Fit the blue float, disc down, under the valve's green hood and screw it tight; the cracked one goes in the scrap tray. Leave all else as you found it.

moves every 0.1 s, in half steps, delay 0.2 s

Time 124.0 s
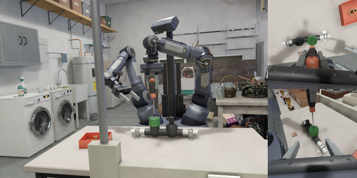C505 R498547549566553447437500422077e490477641 L523530526500600500411500546032e595492548

L502498501500494500500
L502492501500480500500e498504499
L504492500500442500500
L506494501500406500500
L508496502500386500500
L505498503500382500500
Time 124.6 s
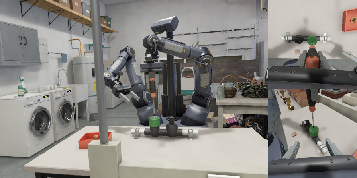C505 R498547549566553447437500422077e490477641 L523529525500600500401500511032e595492549

L505498503500382500500
L505498503498380499500
L506498505498382499500
L505498504500380500500
L504498506500382500500
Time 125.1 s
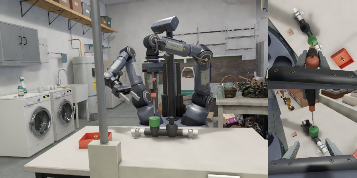C505 R498547549566553447437500422077e490477641 L524529526500600500441500419032e595488555

L504498506500382500500
L502498505500382500500e498492514
L502498505499378502500
L500498504500380500500
L500498504500382500500
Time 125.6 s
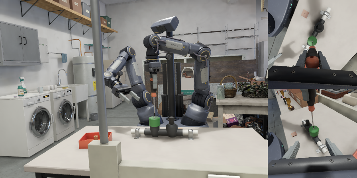C505 R498547549566553447437500422077e490477641 L524529527500600500540500408032e594485559

L500498504500380500500
L500498504500380500500
L498498504500380500500
L497498503500382500500
L497498501499380502500
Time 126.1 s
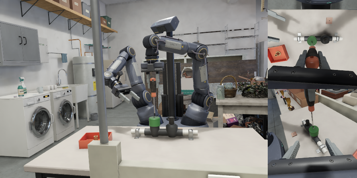C505 R498547549566553447437501422077e490477641 L524529527501600501599499488032e591483564

L500498500499380502500
L500498500500382500500
L500500500500388500500
L500504500500420500500
L502508501
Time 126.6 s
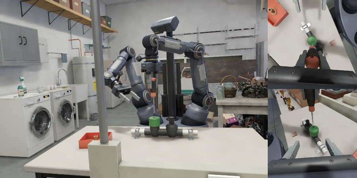C505 R498547549566553447437500422077e490477641 L523529527500600501561500579032e588481569

L504508502500532500500
L505504504500584500500
L506504505500614500500
L507504503501620498500e516508474
L507504503501624498500
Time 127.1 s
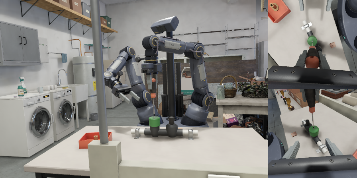C505 R498547549566553447437500422077e490477641 L523530527500600500581500558032e589481568

L506504501501622498500
L508504502501622498500
L507504499501620498500
L507504499501622498500
L507504499501624498500
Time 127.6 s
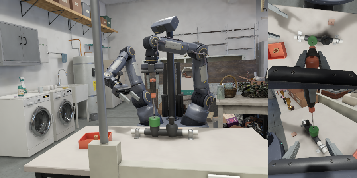C505 R498547549566553447437500422077e490477641 L524530527500600500591500459032e593483563

L505504498500624500500
L506504496500622500500
L504504495501622498500
L503504497499622497500
L502504496498620499500
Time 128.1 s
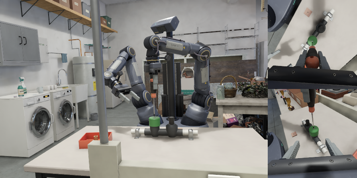C505 R498547549566553447437500422077e490477641 L524530526500600500509500400032e595485558

L502504496500624500500
L502504496500624500500e504520471
L501504498498620499500
L500504500500620500500
L498504499500624500500
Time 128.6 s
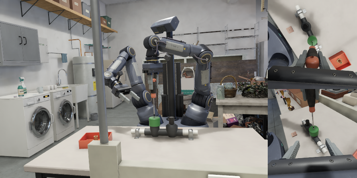C505 R498547549566553447437501422077e490477641 L524530526500600500419500442032e595489552

L500504500500620500500
L499504502500614500500
L502504501500576500500
L502504501500532500500
hold
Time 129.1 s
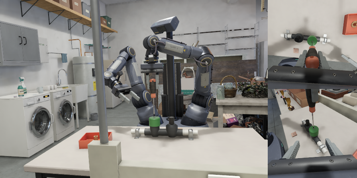C505 R498547549566553447437500422077e490477641 L523530526500600500405500531032e595492548

L502504501500502500500
L502502501
L502498501500494500500
L504492500500480500500
L504492500500442500500
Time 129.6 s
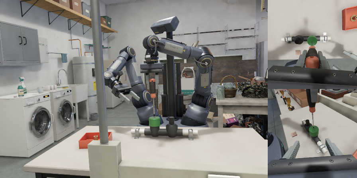C505 R498547549566553447437501422077e490477641 L523530526500600500405500532032e595493548

L506494501500406500500
L505498503500388500500
L507498503498382499500e504488515
L505496503498380499500
L505498504500380500500
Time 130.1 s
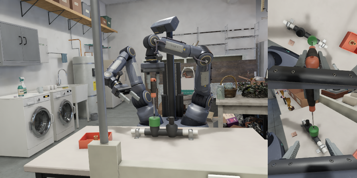C505 R498547549566553447437500422077e490477641 L524529525500600500410500457032e595490552

L505498504500382500500
L504498506500382500500
L504498506500382500500
L504498506500382500500
L504498506500380500500
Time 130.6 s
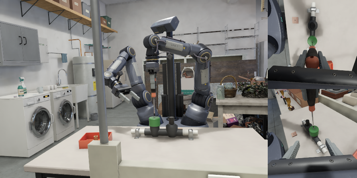C505 R498547549566553447437501422077e490477641 L524529526501600500492500400032e594486557

L502498505500380500500
L500500504500382500500
L498498504500380500500
L498498504498382499500
L498498504498380499500
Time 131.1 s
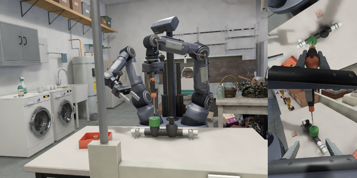C505 R498547549566553447437500422077e490477641 L524529527500600501582500443032e592484562

L498498504499382502500
L499498502499382502500
L500498500500380500500e491498511
L500498500500380500500
L498498499500380500500
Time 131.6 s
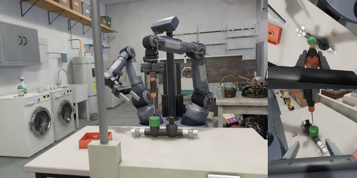C505 R498547549566553447437500422077e490477641 L523529527500600500591500542032e590482567

L498498499500386500500
L500504500500420500500
L502510501
L503508503499530502500
L505504504500584500500
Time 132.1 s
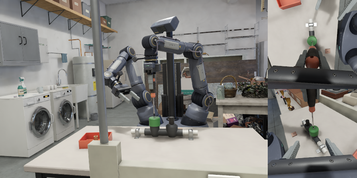C505 R498547549566553447437500422077e490477641 L522530527500600500534500594032e587481570

L505504504500614500500
L507504503500620500500
L507504503500622500500
L508504502501622498500
L506504501501622498500
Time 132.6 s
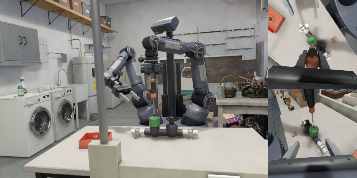C505 R498547549566553447437500422077e490477641 L523530527499600500594501533032e591482567

L507504499501624498500
L507504499501624498500
L507504499500620500500
L507504499500624500500e513512473
L505504498498622499500
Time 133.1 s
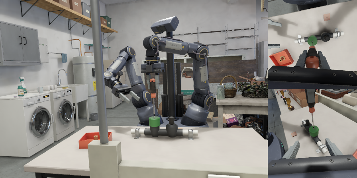C505 R498547549566553447437500422077e490477641 L524530527500600500576500435032e593484562

L503504497499622497500
L503504497499622497500
L503504495500622500500
L503504495500622500500
L502504496500620500500
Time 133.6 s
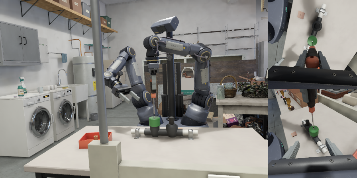C505 R498547549566553447437500422077e490477641 L524530526500600500481500402032e595487556

L501504498498622499500
L500504500498622499500
L498504499498624499500
L498504499500624500500e500520471
L500504500500612500500
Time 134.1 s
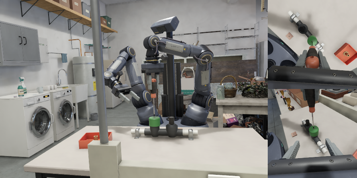C505 R498547549566553447437500422077e490477641 L523530526500600500405500468032e595490551

L502504501500574500500
hold
L502504501500508500500
hold
hold
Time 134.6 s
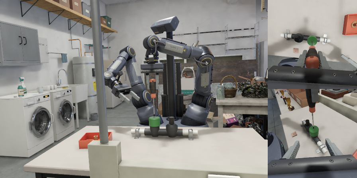C505 R498547549566553447437500422077e490477641 L523530526500600500402500520032e595492548

L503498499500494500500
L504492500500480500500
L504492500500442500500
L505492503498406499500
L505496503498388499500
